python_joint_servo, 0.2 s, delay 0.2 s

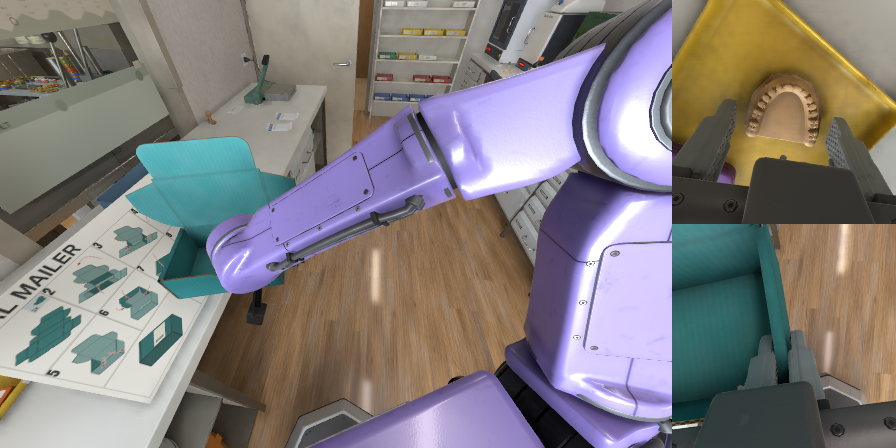R joints 156 3 55 119 -53 -64 123, 432 1 202, 56 -10 -82, -18 -98 0, 13. L joints 117 73 41 67 -53 -71 17, 522 619 24, 21 3 -98, 16 -99 0, 80. Torso joints 781. Base. Camera 126 -25 598, 65 -22 -73, -32 -95 0
right.servo_j([2.729, 0.049, 0.960, 2.070, -0.922, -1.112, 2.155])
right.gripper.move(0.013)
left.servo_j([2.050, 1.280, 0.707, 1.176, -0.931, -1.233, 0.294])
left.gripper.move(0.080)
torso.move(0.781)
base.move(0.000, 0.000, 0.000)

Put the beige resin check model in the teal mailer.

right.servo_j([2.732, 0.050, 0.961, 2.073, -0.924, -1.110, 2.159])
right.gripper.move(0.000)
left.servo_j([2.043, 1.278, 0.706, 1.176, -0.933, -1.220, 0.289])
